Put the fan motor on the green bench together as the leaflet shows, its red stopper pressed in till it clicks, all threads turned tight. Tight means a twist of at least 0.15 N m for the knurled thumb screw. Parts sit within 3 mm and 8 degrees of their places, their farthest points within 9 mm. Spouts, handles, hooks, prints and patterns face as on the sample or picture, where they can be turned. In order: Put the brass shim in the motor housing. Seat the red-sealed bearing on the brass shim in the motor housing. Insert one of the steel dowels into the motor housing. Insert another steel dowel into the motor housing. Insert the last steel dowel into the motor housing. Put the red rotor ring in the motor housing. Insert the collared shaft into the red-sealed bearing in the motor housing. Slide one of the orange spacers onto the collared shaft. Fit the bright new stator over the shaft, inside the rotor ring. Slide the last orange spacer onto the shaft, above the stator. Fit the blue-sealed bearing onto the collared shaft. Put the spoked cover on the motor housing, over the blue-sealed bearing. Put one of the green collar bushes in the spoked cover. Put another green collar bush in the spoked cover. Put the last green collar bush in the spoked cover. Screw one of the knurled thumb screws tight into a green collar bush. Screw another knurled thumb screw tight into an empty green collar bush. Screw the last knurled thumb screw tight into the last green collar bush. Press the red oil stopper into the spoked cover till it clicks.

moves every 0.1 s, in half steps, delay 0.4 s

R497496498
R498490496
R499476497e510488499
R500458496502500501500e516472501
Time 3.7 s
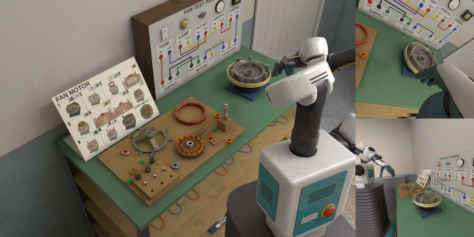C542 R593707529500600500462500593096t515488623i521606624m504606625r487607622l472604602e653622453

R500442496e511454497
R501436491502500501500e505450489
R501430491504500500500e509452482
R500434493504500500500e514456485
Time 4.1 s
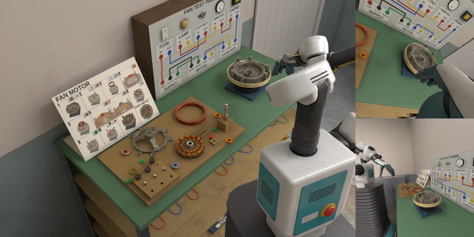C542 R593704529499600500462500592096t515488623i521606624m504606625r487607622l472604602e652621452

R500436493504500500500e515458488
R500442493e514458492
R500456493502500501500e522468502
R498478496e519486507
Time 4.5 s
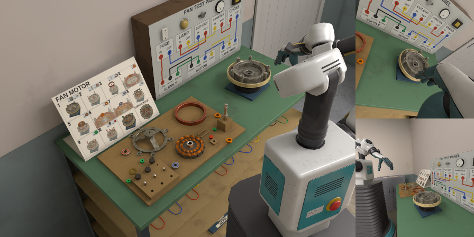C542 R594693527499600502462498592096t515488623i521606624m504606625r487607622l472604602e653610449

hold
hold
hold
hold
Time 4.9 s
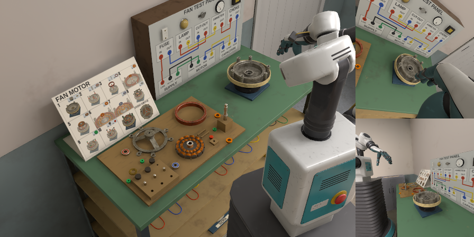C542 R594681526498600504462495592096t515488623i521606624m504606625r487607622l472604602e655601447

hold
Rm500499500
Ri498500500m500488501r500494501l500499500
R498496499i496500500m500457488r500467498l502482507
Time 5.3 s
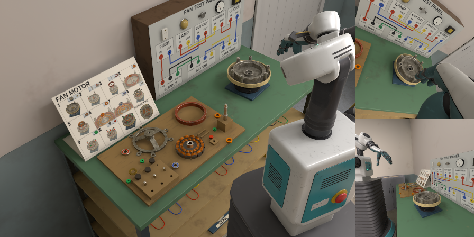C542 R594681526498600504462495592096t515488623i521606624m504606625r487607622l472604602e655600447

Ri495500500m502442464r502439474l505451500
Rm502458455r502446453l507438474
Ri498500500m502482466r504471452l505458454
Rr502493474l503487462
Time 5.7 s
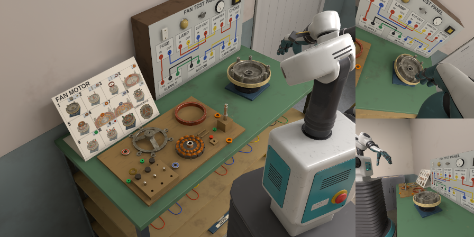C542 R594681526498600504462495592096t515488623i520606624m504598626r487602622l472603603e655600447

Rm500498493r500499492l501500483
Rr500500495l501500494
Rr500501496l500500496 B500500502
Rr500500498l500500498 B498500508
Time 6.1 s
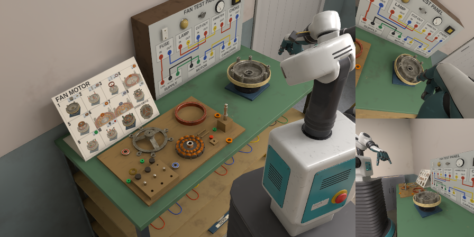C542 R594681526498600504462495592072t515488623i516604624m506545582r490541578l478539580e655600447

Rr500500499l500500499 B496500519
Rr500500499 B494499530
B493499540
B491498549
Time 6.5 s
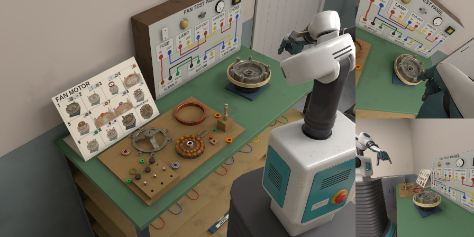C542 R594681526498600504462495592072t515488623i515606624m506543575r490540567l479539560e655600447

B489498557
B487498564
B486498571
B486497576
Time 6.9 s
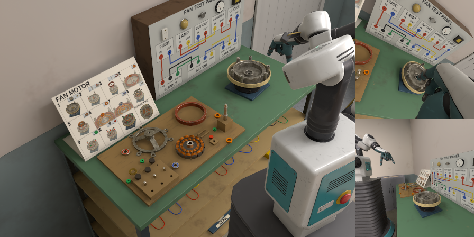C542 R585681525498600504454495589072t515488623i515606624m506543575r490540566l479539560e653600452

B485497579
B485497581
B485497581
B485497581
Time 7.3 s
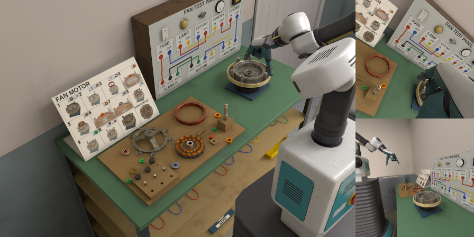C542 R565681521497600504439495579072t515488623i515606624m506543575r490540566l479539560e645600460

B485498578
B485498574
B486498569
B488498562
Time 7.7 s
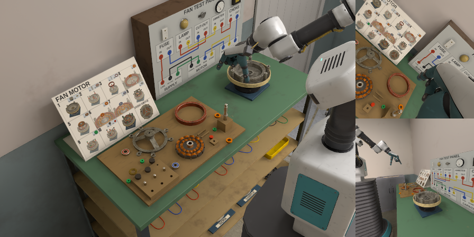C542 R538681507496600503420495560072t515488623i515606624m506543575r490540566l479539560e633600470

B490498555
B492498546
B493499538
B495499527
